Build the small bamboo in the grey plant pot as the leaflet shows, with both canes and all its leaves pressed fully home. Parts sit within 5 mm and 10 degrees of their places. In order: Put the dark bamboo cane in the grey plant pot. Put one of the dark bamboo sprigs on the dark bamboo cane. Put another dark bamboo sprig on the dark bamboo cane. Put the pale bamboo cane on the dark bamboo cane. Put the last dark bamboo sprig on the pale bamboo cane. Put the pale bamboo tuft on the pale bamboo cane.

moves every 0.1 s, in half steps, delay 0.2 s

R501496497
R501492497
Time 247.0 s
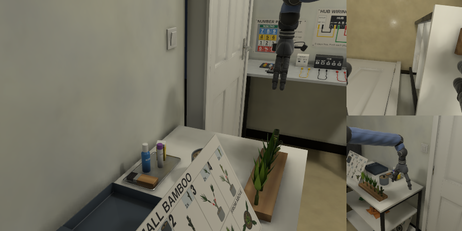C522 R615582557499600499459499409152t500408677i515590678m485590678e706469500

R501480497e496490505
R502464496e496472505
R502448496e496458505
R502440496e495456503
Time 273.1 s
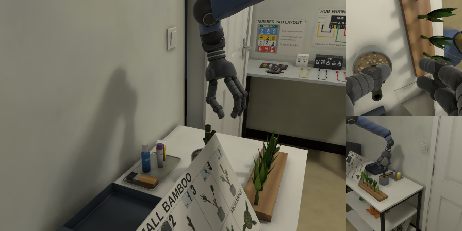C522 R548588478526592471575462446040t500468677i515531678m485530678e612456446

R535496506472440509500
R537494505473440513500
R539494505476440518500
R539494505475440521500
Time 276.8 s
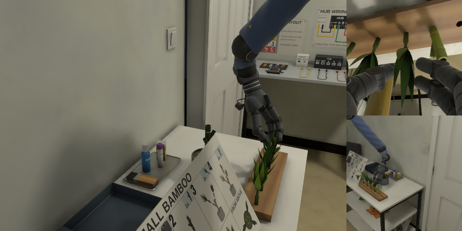C522 R584612475535588466568501573028t500475677i515525678m485526678e613449443

Ri500495500m500500499
Ri500495500m500500499
hold
Rt500507498i500497499m500496499
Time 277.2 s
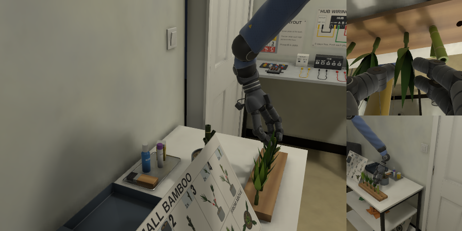C522 R584612475535588466568501573025t500475677i515520678m485526678e613449443

Rt500519493i500489496m500487497
Rt500529487i500481492m500479493
R503492498t500531485i500477490m500476491
R503488498i500476489m500475490
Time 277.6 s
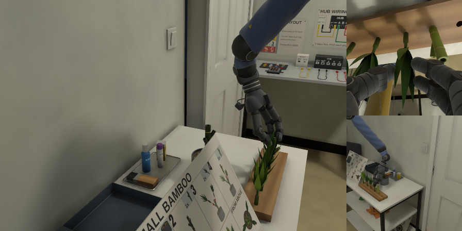C522 R584612475535588466568501573021t500478676i515519678m485525678e613449443

R503478498
R503470498i500476490
R501460497t500524488i500487495m500475490
R501454497t500520491i500490497m500478492
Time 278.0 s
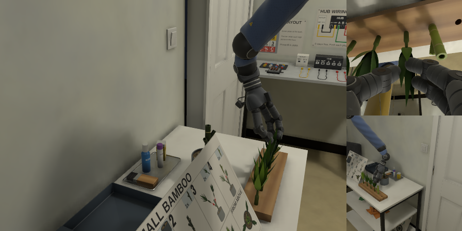C522 R584609475534588466568501573010t500484674i515510674m485523677e614447442

R502460499t500516494i500493498m500481494
hold
R503494498t500516493
hold
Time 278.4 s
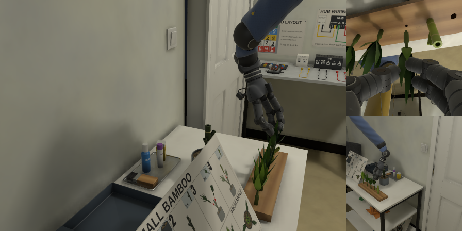C522 R584602475534588467568501573011t500483675i515511675m485523678e614442439

hold
R502466496
R502430496e505472482
R497400495502504499500t500518492i500491496m500480492
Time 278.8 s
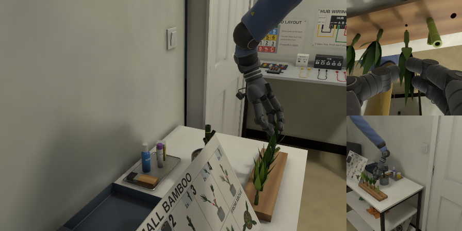C522 R584600475535587466568501573011t500483675i515511675m485523678e614441439

R490390492504510495500
R462396482509524492500t500521490i500489495m500477491
R432412468515538486500t500523488i500487494m500475490
R409436459519548481500t500525487i500486493m500474489
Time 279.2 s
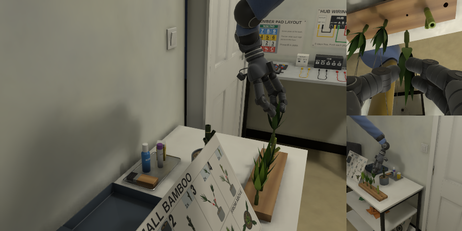C522 R581579473534588467574497567011t500483675i515511675m485523678e617429431

R398456454521554477500t500526487i500484493m500473489
R397472452523558480500
R402480452526560485500
R410482453532558494500
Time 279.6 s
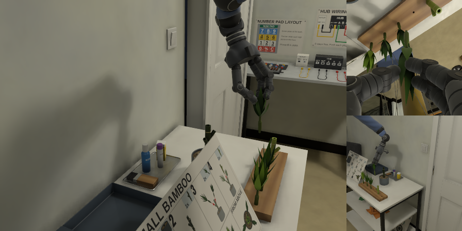C522 R560569465535588468591477534010t500484675i515510675m485522678e610428427

R417484456539554501500
R420484457541552509500
R420486457541550516500
R415486457543548522500
